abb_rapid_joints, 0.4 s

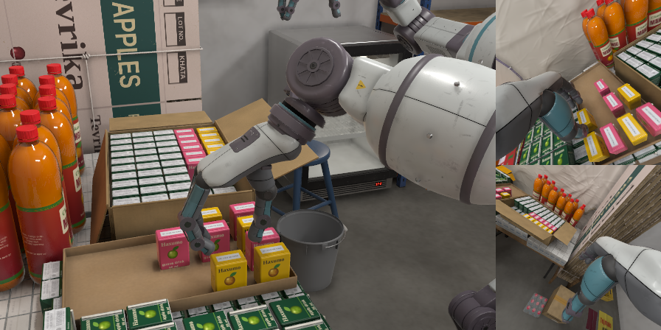R joints -25 79 106 119 96 -98 19, 452 -559 427, 0 0 -100, 100 0 0, 119, tips 21 -14 152, 30 130 154, 6 130 155. L joints 127 45 -82 101 61 -78 59, 852 168 237, 3 0 -100, -100 -4 -3, 51, tips 22 -22 153, 34 -93 155, 9 -94 155. Torso joints 317. Base. Camera 992 775 622, -24 -88 -41, -96 26 0
T_ROB_R: MoveAbsJ [-24.7,78.8,106.1,119.4,96.0,-98.2,18.8], vmax, fine, tool0;
T_ROB_R: g_MoveTo 119.0;
T_ROB_R: Set_thumb [21.3,-13.6,151.9];
T_ROB_R: Set_index [29.9,129.6,153.6];
T_ROB_R: Set_middle [5.8,130.3,154.5];
T_ROB_L: MoveAbsJ [126.6,45.1,-81.7,100.6,60.7,-78.4,58.6], vmax, fine, tool0;
T_ROB_L: g_MoveTo 51.3;
T_ROB_L: Set_thumb [21.6,-21.8,153.0];
T_ROB_L: Set_index [33.8,-93.4,154.5];
T_ROB_L: Set_middle [8.8,-93.7,154.7];
Set_torso [316.8];
Set_base [0.0,0.0,0.0];

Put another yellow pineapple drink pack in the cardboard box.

T_ROB_R: Set_thumb [21.2,-13.5,151.9];
T_ROB_L: MoveAbsJ [125.4,44.6,-81.9,99.3,59.7,-77.3,58.3], vmax, fine, tool0;
T_ROB_L: Set_thumb [21.8,-21.9,153.1];
T_ROB_L: Set_middle [8.7,-93.7,154.7];
Set_base [-0.1,0.0,0.0];
